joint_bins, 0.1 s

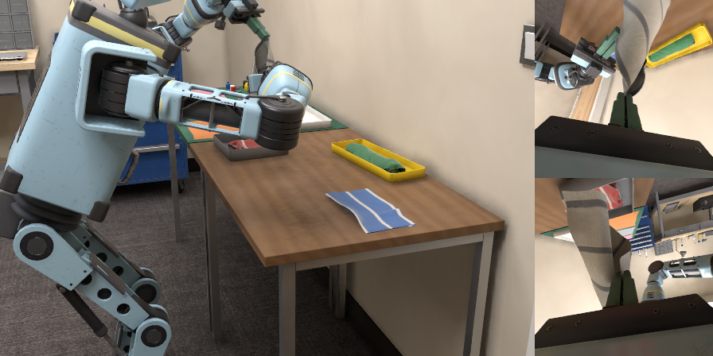R joints 105 32 -79 108 -66 27 -35, 466 88 1035, 0 96 -26, -100 0 0, 2. L joints 119 51 -55 116 -82 71 -167, 493 124 1171, 40 -66 -63, 84 54 -4, 2. Torso joints 387. Base. Camera -32 -1584 1381, 28 90 -34, 95 -30 -1

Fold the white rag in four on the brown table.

130 129 127 129 127 129 129 1 129 127 128 126 130 130 135 0 128 128 128 128
